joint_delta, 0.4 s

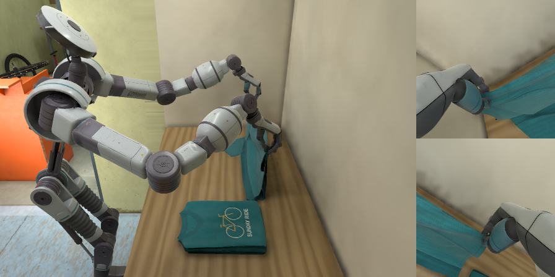R joints 89 36 -58 87 -138 83 -132, 888 -200 269, 0 -1 -100, 99 -14 0, 0, tips 22 52 151, 28 71 154, 6 68 153. L joints 82 27 -20 58 38 -78 -7, 972 401 266, -1 0 -100, -99 14 1, 0, tips 25 -50 152, 33 -71 155, 6 -70 154. Torso joints 499. Base. Camera 472 -1373 994, 11 87 -48, 99 -13 -1

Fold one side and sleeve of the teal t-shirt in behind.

R522491503472511502481500t503522490i501481492m500493497 L538488494456496502487501t500475490i497521491m500509495 B500500500
